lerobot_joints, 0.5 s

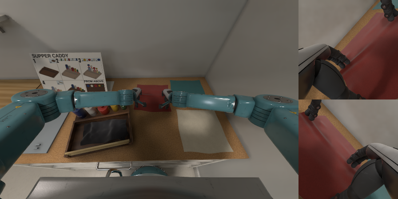R joints 71 33 -95 99 19 -60 81, 546 -105 827, 13 2 -99, 98 13 13, 83, tips 15 -3 124, 21 96 125, 4 95 125. L joints 74 27 -98 94 21 -60 83, 556 74 828, 13 -2 -99, -98 14 -14, 83, tips 15 2 124, 22 -96 126, 4 -96 126. Torso joints 309. Base. Head 0 52. Camera 143 0 1357, 62 0 -79, 0 -100 0
{"right_j1.pos": 71.4, "right_j2.pos": 33.0, "right_j3.pos": -95.0, "right_j4.pos": 99.1, "right_j5.pos": 19.2, "right_j6.pos": -60.2, "right_j7.pos": 81.0, "right_grip.pos": 87, "right_thumb_x.pos": 15.0, "right_thumb_y.pos": -2.5, "right_thumb_z.pos": 124.5, "right_index_x.pos": 20.9, "right_index_y.pos": 95.6, "right_index_z.pos": 125.1, "right_middle_x.pos": 4.4, "right_middle_y.pos": 95.4, "right_middle_z.pos": 125.3, "left_j1.pos": 74.2, "left_j2.pos": 26.8, "left_j3.pos": -97.9, "left_j4.pos": 94.2, "left_j5.pos": 20.8, "left_j6.pos": -60.3, "left_j7.pos": 82.8, "left_grip.pos": 86, "left_thumb_x.pos": 15.1, "left_thumb_y.pos": 2.4, "left_thumb_z.pos": 124.1, "left_index_x.pos": 21.6, "left_index_y.pos": -95.5, "left_index_z.pos": 126.0, "left_middle_x.pos": 3.8, "left_middle_y.pos": -95.6, "left_middle_z.pos": 125.6, "t1.pos": 308.7, "forward.pos": 0.0, "left.pos": 0.0, "turn_left.pos": 0.0, "pan.pos": 0.1, "tilt.pos": 52.0}

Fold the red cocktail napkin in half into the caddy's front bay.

{"right_j1.pos": 73.9, "right_j2.pos": 31.9, "right_j3.pos": -94.0, "right_j4.pos": 95.8, "right_j5.pos": 25.9, "right_j6.pos": -59.7, "right_j7.pos": 76.8, "right_grip.pos": 57, "right_thumb_x.pos": 15.3, "right_thumb_y.pos": 13.0, "right_thumb_z.pos": 124.7, "right_index_x.pos": 20.8, "right_index_y.pos": 83.2, "right_index_z.pos": 125.2, "right_middle_x.pos": 4.5, "right_middle_y.pos": 79.1, "right_middle_z.pos": 125.3, "left_j1.pos": 76.4, "left_j2.pos": 25.9, "left_j3.pos": -97.0, "left_j4.pos": 91.0, "left_j5.pos": 27.0, "left_j6.pos": -58.8, "left_j7.pos": 78.1, "left_grip.pos": 55, "left_thumb_x.pos": 15.2, "left_thumb_y.pos": -14.4, "left_thumb_z.pos": 124.2, "left_index_x.pos": 21.5, "left_index_y.pos": -79.4, "left_index_z.pos": 125.4, "left_middle_x.pos": 3.9, "left_middle_y.pos": -79.6, "left_middle_z.pos": 124.9, "t1.pos": 308.7, "forward.pos": 0.0, "left.pos": 0.0, "turn_left.pos": 0.0, "pan.pos": 0.0, "tilt.pos": 52.0}
